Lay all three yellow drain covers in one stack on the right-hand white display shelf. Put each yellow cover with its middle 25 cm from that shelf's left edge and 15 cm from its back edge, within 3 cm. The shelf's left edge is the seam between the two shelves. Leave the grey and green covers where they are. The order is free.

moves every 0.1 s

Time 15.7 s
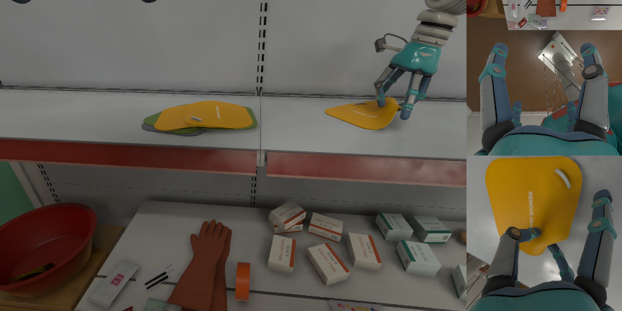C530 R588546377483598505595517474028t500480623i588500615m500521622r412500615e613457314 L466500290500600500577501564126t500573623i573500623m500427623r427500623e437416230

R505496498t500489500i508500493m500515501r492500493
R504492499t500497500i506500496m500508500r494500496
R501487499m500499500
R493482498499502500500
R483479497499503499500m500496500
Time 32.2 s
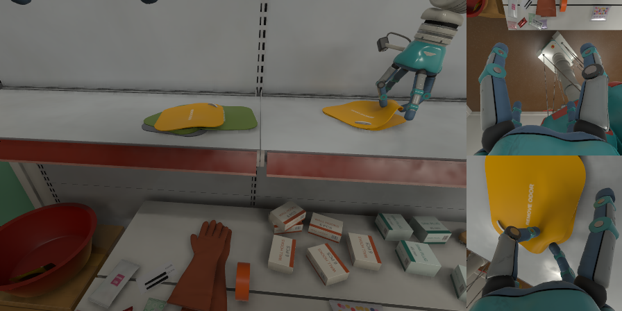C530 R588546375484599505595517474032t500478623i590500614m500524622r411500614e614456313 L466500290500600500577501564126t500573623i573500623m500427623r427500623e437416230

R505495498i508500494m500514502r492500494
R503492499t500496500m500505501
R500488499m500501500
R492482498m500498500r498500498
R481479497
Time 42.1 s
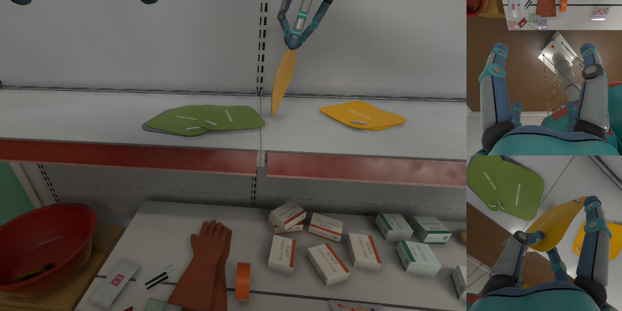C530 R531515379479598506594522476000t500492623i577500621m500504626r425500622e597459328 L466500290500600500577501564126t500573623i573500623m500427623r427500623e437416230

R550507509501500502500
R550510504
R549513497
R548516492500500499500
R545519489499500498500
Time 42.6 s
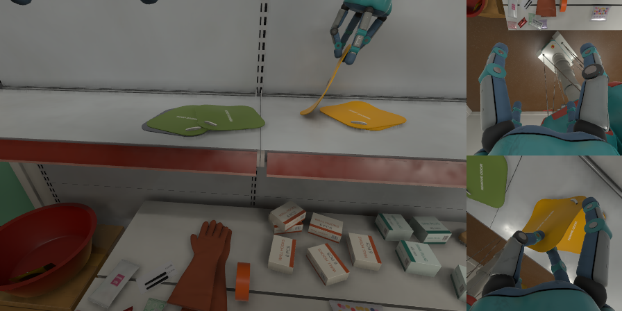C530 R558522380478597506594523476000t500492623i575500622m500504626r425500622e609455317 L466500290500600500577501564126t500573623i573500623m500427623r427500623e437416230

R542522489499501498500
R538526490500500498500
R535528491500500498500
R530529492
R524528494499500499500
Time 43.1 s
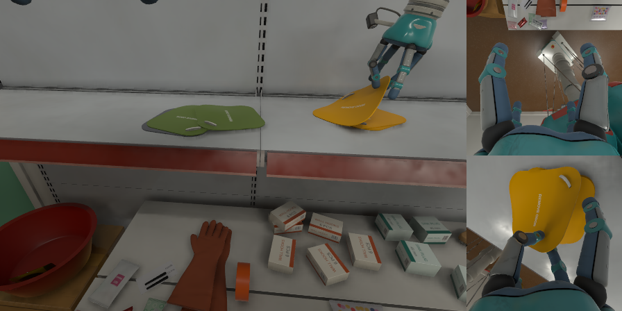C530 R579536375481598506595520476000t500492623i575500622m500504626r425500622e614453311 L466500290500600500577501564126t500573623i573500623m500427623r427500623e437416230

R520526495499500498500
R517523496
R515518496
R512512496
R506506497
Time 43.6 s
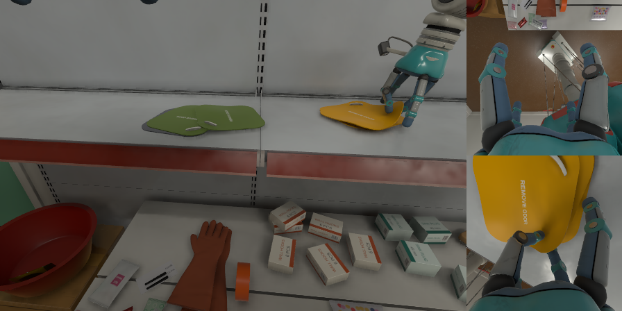C530 R588548372483598505595518475000t500492623i575500622m500504626r425500622e614455312 L466500290500600500577501564126t500573623i573500623m500427623r427500623e437416230

hold
hold
R501498501
R504498506
R507499511
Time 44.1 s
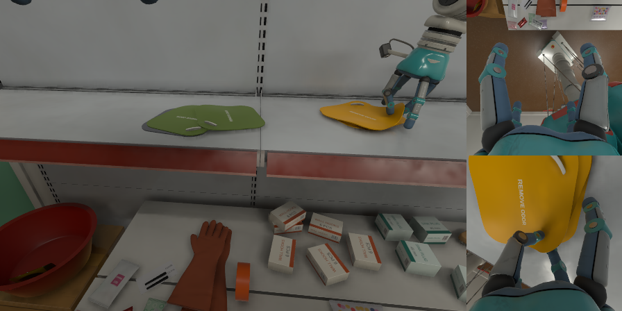C530 R589548373483598505595518476000t500492623i575500622m500504626r425500622e614456313 L466500290500600500577501564126t500573623i573500623m500427623r427500623e437416230

R506499509
hold
hold
hold
R502499499t500512492i502500499m500476483r498500499
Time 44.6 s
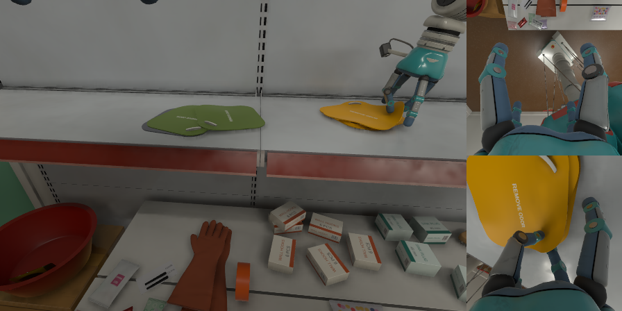C530 R590548376483598504595518476000t500492623i575500622m500504626r425500622e613457314 L466500290500600500577501564126t500573623i573500623m500427623r427500623e437416230

R504499499t500496498i509500495m500498494r490500495
R505499498t500482500i517500490m500524498r485500491
R505498498t500472501m500532498r487500492
R505497498t500475502i511500493m500533500r492500494
R506496498i507500495m500519499r493500494
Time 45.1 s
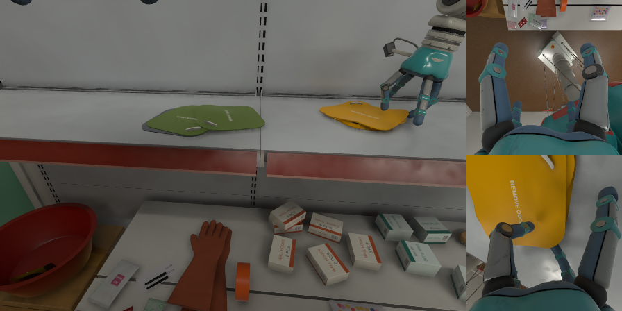C530 R593548375483598505595518476050t500467623i592500612m500530624r409500613e614456313 L466500290500600500577501564126t500573623i573500623m500427623r427500623e437416230

R506494498t500495500i505500496r497500497
R505491498t500499500m500502500r493500494
R503483497
R501475495
R499467488r498500498
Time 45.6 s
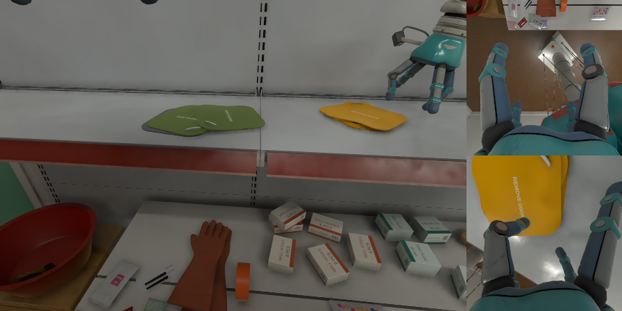C530 R595541374483598505595518475062t500462623i596500609m500538623r404500609e615453309 L466500290500600500577501564126t500573623i573500623m500427623r427500623e437416230

R498463479
R498464471
R498470467
R498477472
R498484480
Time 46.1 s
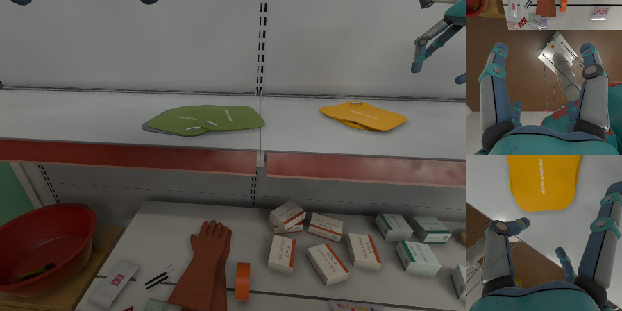C530 R593524360483598505595518475062t500462623i596500609m500538623r404500608e619441294 L466500290499600500577501564126t500573623i573500623m500427623r427500623e437417230

R499491490
hold
hold
hold
R500499499500500499500
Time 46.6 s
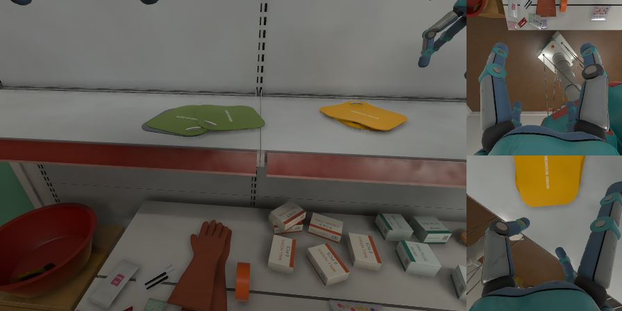C530 R593522357482598505595518475062t500462623i596500609m500538623r404500608e619439291 L466500290500600500577501564126t500573623i573500623m500427623r427500623e437416230

hold
R501499499500500500500
hold
hold
hold
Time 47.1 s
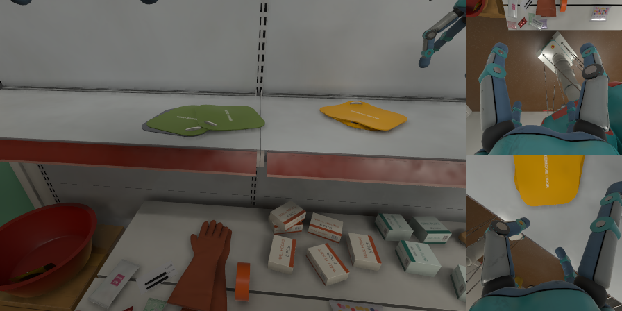C530 R593522357483598505595518475062t500462623i596500609m500538623r404500608e619439291 L466500290500600500577501564126t500573623i573500623m500427623r427500623e437416230

hold
hold
hold
hold
hold
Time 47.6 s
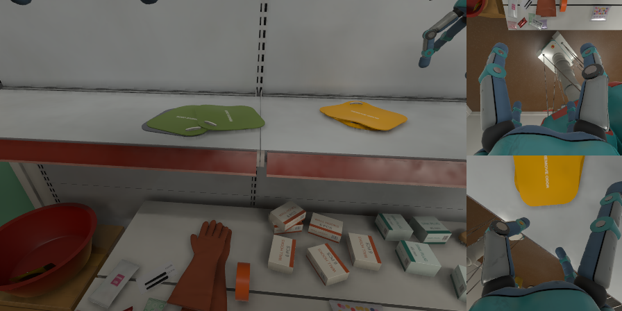C530 R593522357483598505595518475062t500462623i596500609m500538623r404500608e619439291 L466500290500600500577501564126t500573623i573500623m500427623r427500623e437416230

hold
hold
hold
hold
hold
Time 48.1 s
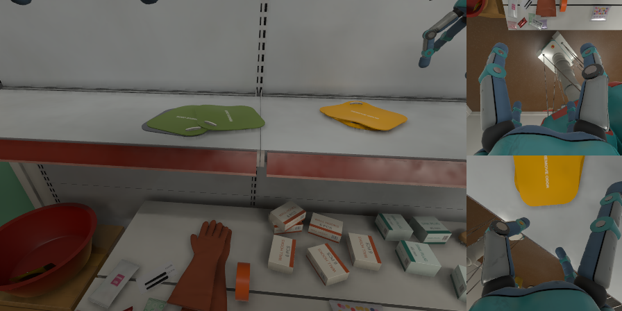C530 R593522357483598505595518475062t500462623i596500609m500538623r404500608e619439291 L466500290500600500577501564126t500573623i573500623m500427623r427500623e437416230

done
